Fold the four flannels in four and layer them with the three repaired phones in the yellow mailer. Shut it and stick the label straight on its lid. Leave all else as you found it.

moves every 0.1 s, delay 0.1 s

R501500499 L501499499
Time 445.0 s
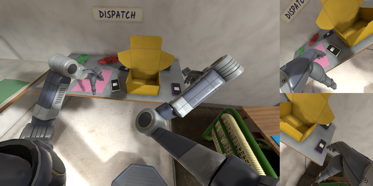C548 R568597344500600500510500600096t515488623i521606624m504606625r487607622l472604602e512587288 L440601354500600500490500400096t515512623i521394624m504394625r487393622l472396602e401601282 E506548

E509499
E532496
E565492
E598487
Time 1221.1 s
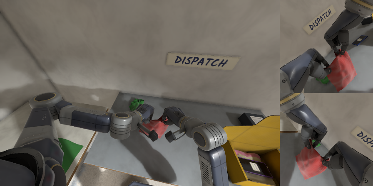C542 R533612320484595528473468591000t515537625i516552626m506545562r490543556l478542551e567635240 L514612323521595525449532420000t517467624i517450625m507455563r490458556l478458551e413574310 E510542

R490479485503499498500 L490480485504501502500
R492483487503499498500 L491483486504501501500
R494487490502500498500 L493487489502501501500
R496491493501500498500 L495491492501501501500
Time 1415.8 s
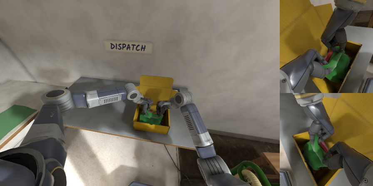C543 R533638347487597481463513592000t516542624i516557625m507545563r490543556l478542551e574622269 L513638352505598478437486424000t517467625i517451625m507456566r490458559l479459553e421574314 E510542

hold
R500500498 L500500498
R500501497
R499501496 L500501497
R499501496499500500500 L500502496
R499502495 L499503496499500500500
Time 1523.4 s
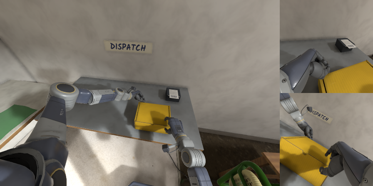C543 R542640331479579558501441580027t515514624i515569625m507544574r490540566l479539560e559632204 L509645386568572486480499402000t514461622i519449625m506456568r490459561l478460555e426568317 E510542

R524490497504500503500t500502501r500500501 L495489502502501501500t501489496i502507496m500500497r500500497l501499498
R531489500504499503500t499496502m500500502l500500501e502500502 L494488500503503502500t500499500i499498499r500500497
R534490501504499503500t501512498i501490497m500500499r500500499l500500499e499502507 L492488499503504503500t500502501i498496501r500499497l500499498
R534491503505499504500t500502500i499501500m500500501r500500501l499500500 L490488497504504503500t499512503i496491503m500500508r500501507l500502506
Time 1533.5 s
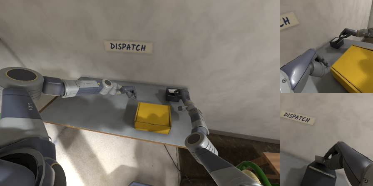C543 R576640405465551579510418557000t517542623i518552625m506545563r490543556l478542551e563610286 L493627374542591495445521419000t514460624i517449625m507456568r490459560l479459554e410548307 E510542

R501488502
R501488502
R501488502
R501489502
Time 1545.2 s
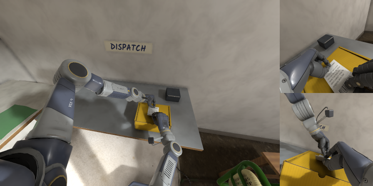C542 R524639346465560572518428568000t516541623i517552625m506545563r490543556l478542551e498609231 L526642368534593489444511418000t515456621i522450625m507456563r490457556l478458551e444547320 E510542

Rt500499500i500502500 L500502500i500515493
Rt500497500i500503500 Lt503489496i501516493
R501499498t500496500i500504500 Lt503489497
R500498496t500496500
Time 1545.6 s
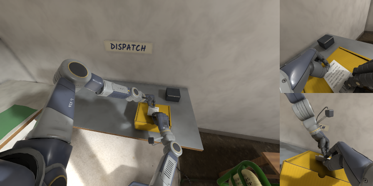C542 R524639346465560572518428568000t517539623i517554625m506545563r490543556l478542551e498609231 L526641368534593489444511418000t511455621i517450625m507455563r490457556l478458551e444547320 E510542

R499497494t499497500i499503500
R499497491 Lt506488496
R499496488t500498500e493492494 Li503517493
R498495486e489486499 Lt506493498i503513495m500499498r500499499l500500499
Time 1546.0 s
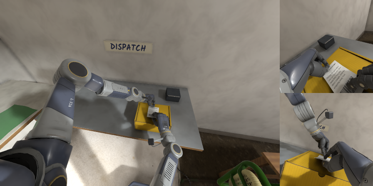C542 R523639344465560572518428568000t516536623i516557625m506545563r490543556l478542551e498608229 L526641369534593489444511418000t510454621i517450625m507455563r490457556l478458551e444547320 E510542

R498497488e490486501 Lt505502501i501504499l500499499
Re495493502 Lt505504501i500502499m500500501r500500501l501500501
Lt504500500i499505498m500502504r500501503l501501503
Rt501501500 L500503497t504494497i502513494
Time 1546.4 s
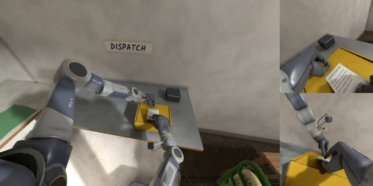C542 R523637339465560572518428567001t516535624i516557625m506545563r490543556l478542551e494603228 L526641369534593489444511418000t511454621i518449626m507454562r490457555l478457550e444547320 E510542

L501499499500500500500t504496499i502509497m500500499r499500499l500500499
Lt503504501i499499500m500499498
Lt503504501m500499500r499500500l501500500
Li498495502m500501503r500501503l501501502
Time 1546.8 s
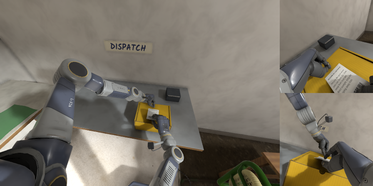C543 R523637339465560572518428568001t517535624i516557625m506545563r490543556l478542551e494603228 L526641369534593489444511418000t510455621i521456624m507455563r490457556l478458551e444547320 E510542

Lm500501504l501501503
Lt503502501r500501503
L500499499i500497501m500500502l500501502
L500497499i501497501r500500501
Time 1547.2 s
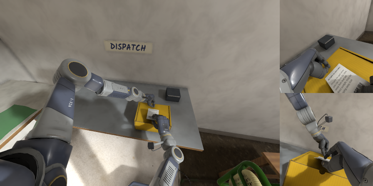C543 R523637339465560572518428568001t517536624i516557625m506545563r490543556l478542551e494603228 L526641369534593489444511418000t510457621i519453624m507456567r490458559l479459553e444547320 E510542

Rt500501499 L500495499
L500494499t503502500
L501494498
R501500500t499500500 L501495497i500496501
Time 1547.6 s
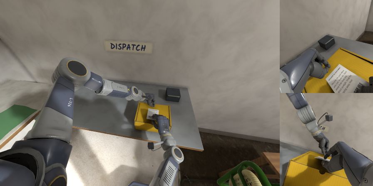C543 R523637339465560572518428568000t517536623i516557625m506545563r490543556l478542551e494603228 L526639369534593489444511418000t510457621i520454624m506456568r490458560l478460555e444545319 E510542

R501500502 L501496495t503502501
R502500503 L501496493
R502500503t500500501 L501497493
R502500503 L501498494
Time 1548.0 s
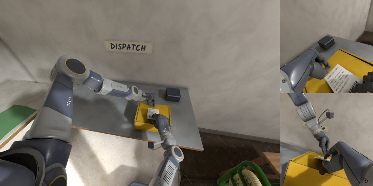C543 R523637340465560572518428568000t516536623i516557625m506545563r490543556l478542551e494604229 L526638367534593489444511418000t510459621i520454624m506456568r490458560l478460555e444543319 E510542

R502500504 L501498496
R502500504 Li501495502
R502500503t500499500
R502500503
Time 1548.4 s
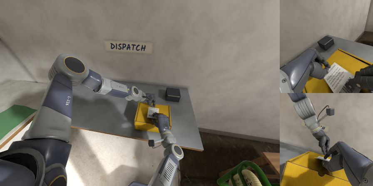C543 R524638342465560572518428568000t516536624i516557625m506545563r490543556l478542551e495605231 L526637366534593489444511418000t510459621i520454624m506456568r490458560l478460555e444542319 E510542

R501500503 Li500499500l501500500
R501500503 Lt501494497i501507497
R502500503 Lt502488495i502513494m500500498r500500499l501499499
R502500502 Lm500500497r500499497l500499498
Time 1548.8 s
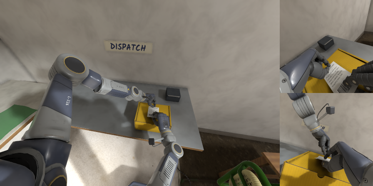C543 R524638344465560572518428568001t516535624i516557625m506545563r490543556l478542551e495605232 L526637366534593489444511418000t512459621i521451625m506456568r490458560l479460555e444542319 E510542

Lt500510503i496491503m500500507r500501506l500501505
Rt501501500 Lt500514505
Lt500513504i495489504
Lt501505502i496497501
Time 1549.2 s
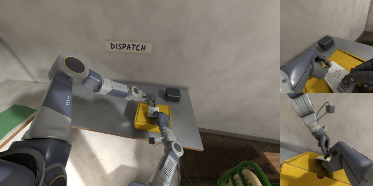C543 R524638345465560572518428568000t516536624i516557625m506545563r490543556l478542551e496606233 L526637366534593489444511418000t512463622i521447626m507456573r490460565l478461559e444542319 E510542

Rt500500499 Li498501500
Lt502501501i499500500
Lt501505501i498490500
Li498489500
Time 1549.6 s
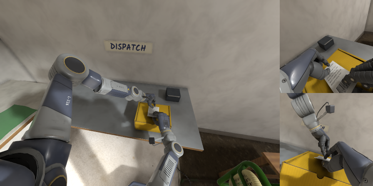C543 R524638345465560572518428568000t517536623i516557625m506545563r490543556l478542551e496606233 L526637366534593489444511418000t513465623i519447626m506456574r490459566l478461560e444542319 E510542

R501500499 Lt501503500i498492499
Lt501501500
Rt500500501
Li499500500
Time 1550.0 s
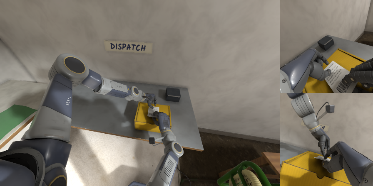C543 R524638345465560572518428568000t517536623i516557625m506545563r490543556l478542551e496606233 L526637366534593489444511418008t514469624i516437626m506456574r490459566l478461560e444542319 E510542

L500500498499500501500t501499501
R500500499 L500500497
Rt499500500 L500499496
L500499496499500501500
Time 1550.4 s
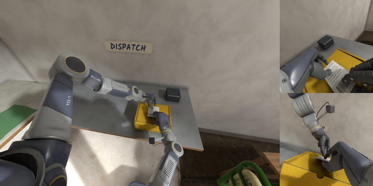C543 R524638345465560572518428568000t516536624i516557625m506545563r490543556l478542551e496606233 L526637365533594488444510418007t515469624i516437626m507456574r490459566l478461560e445541318 E510542

R500500499 L500500496498500501500
L500501495498500501500
R501500499 L500501495499500502500
R501500499 L500500496499500502500
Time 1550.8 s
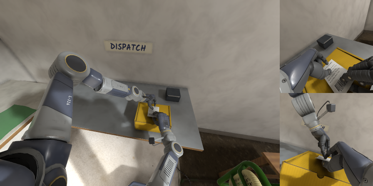C543 R524638345465560572518428568000t516536624i516557625m506545563r490543556l478542551e496606233 L525638364532594486444507417007t515469625i516437626m507456574r490459566l478461560e447539318 E510542

L500500497498500501500
R500501499t501500500 L500501498498500501500
L500502498
L500502498
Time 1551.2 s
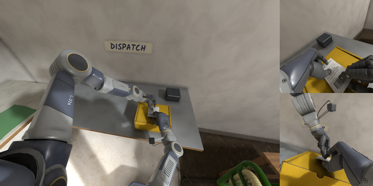C543 R524639345465560572518428568000t516536624i516557625m506545563r490543556l478542551e496606233 L525638363530594484444504417007t515469625i516437626m507456574r490459566l478461560e448539318 E510542

L500504498
L501504498
R500500499 L501505499
Rt500500499 L501505499
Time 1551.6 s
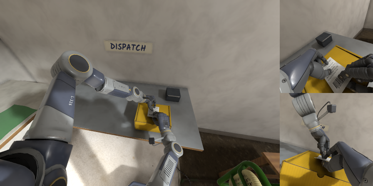C543 R524639345465560572518428568000t516536624i516557625m506545563r490543556l478542551e496606233 L525640362530594484444504417007t515469625i516437626m507456574r490459566l478461560e448540318 E510542

R501500499 L500505499
R501500498 L500505498
L500506498t498501500
Lt497501500
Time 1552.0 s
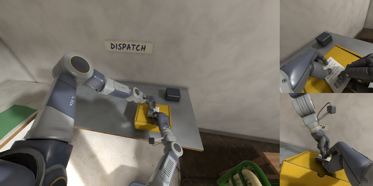C542 R524640345465560572518428568001t515535623i516557625m506545563r490543556l478542551e496606234 L525641363530594484444504417006t517468625i516437626m507456574r490459566l478461560e448541319 E510542

hold
Rt501502500 Lt496501500
hold
Rt501502500
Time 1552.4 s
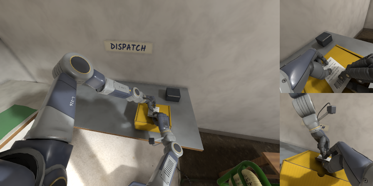C542 R524640346465560572518428568001t516535623i516557625m506545563r490543556l478542551e496606234 L525641363530594484444504417006t517468624i516438626m507456574r490459566l478461560e448541319 E510542

R500499497 Lt495501499i499500499
R500499495t501501500
R500499494i500502500m500500502r500499502l500499501
R500500494t499499501m500498504r500498504l501498503 Lt497500500i500502500
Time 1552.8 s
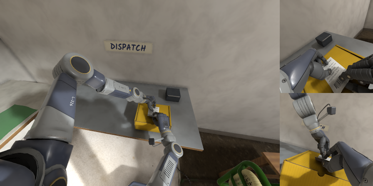C542 R524639344465560572518428568000t516537623i516557625m506545563r490543556l478542551e496606233 L525641363530594484444504417007t516469624i515438625m507456574r490459566l478461560e448541319 E510542

R500499495t499497501i500503501m500498508r500499503l501498506 Lt499493499i501507499m500501498r500500498l501500499
R499499495m500499504r500499506l500500504 Lt500487497i502513496m500500497r500500497l501500497
R499499494m500500502r500499505l500500503 Lt500484496i502514495m500500497
R500498494m500500502r500500504l500500502 Lt498504501i499494501m500500501r500500502l500500501
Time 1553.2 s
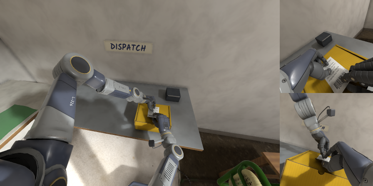C542 R524639342465560572518428567003t516534624i516560626m506543569r490541561l478540556e495605231 L525642363530594484444504417000t517462622i517447623m507456572r490459564l479461558e448541319 E510542

R500498495m500500502r500500502 Lt497510503r500500502l500500502
R500498495m500500502r500500502l500500502 Lt496512503i498490503r500500502
R500498496m500500502 Lt496512503i499494502r500500501l500500501
R500499497m500500502 Lt495512503i499495502
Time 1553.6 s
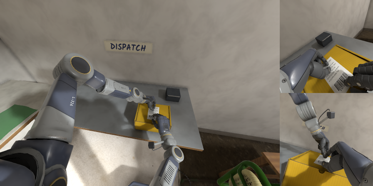C542 R523638340465560572518428568003t516534624i516560626m506543571r490541565l478540558e495604229 L525641363530594484444504417000t517463623i516441624m507456574r490460565l479461559e448541319 E510542

Rm500500502l501499501 Lt495513503i499494502
Rm500500502 Lt495513503i499494502
Lt495514502
Li499496501
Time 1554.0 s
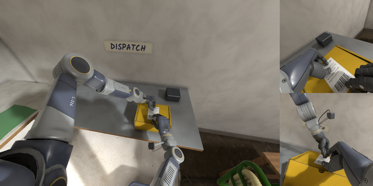C542 R523638340465560572518428568003t516534624i516560626m506543573r490540566l479539560e494604229 L526641363531594484444505417003t516466624i515438626m507456574r490460566l478461560e448541319 E510542

Lt494513501
hold
R500500500
hold
hold
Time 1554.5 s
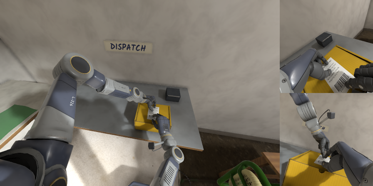C542 R523638340465560572518428568003t516534624i516560626m506543574r490540566l479539560e494604229 L526641363531594484444504417009t515470624i515437626m507456574r490460566l478461560e448541319 E510542

R499499497 Lt495509501i500498500
R499497495
R499496492e495492498 Lt495508501
R498496489e492488500 Li500499499
R497498487e490485501 Li500500499
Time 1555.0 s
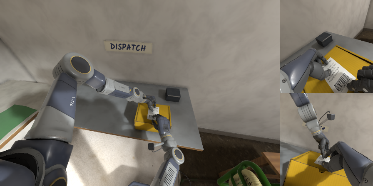C542 R523637338465560572518428568003t516534624i516560626m506543574r490540566l479539560e493603228 L526641363530594484444504417009t515470624i515436626m507456574r490460566l478461560e448541319 E510542

R498499486e490484503 Lt495507501i500501499
R499500486e492486503 Li500502500
R499502486e495490501
R499506487e497494499 Lt495506501
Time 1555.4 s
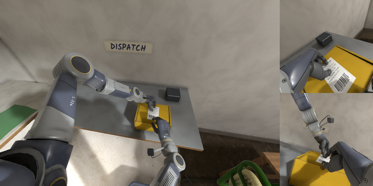C542 R522637332465559572518428567003t516534624i516560626m506543574r490540566l479539560e489596228 L526641363530594484444504417009t515470624i515437625m507456574r490460566l478461560e448541319 E510542

R500509489e498495503
R500512490e498495509
R501514492e499499508
R501514496
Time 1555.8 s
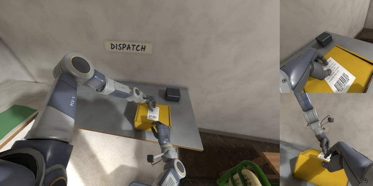C542 R522641327465560572518428567003t516534624i516560626m506543574r490540566l479539560e488593230 L526641363530594484444504417007t515470624i515438625m507456574r490460566l478461560e448541319 E510542

R501514498 Lt495506501
R502515499
R502515500
R502512501 Lt495505501
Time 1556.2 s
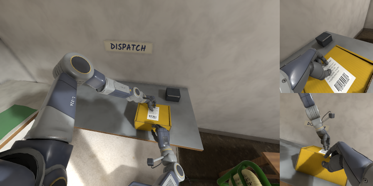C542 R522647326465559572518428567003t516534624i516560626m506543574r490540566l479539560e489596231 L526641363530594484444504417007t515470624i515438625m507456574r490460566l478461560e448541319 E510542

R501510503
R501507504
R501504504
R501502502
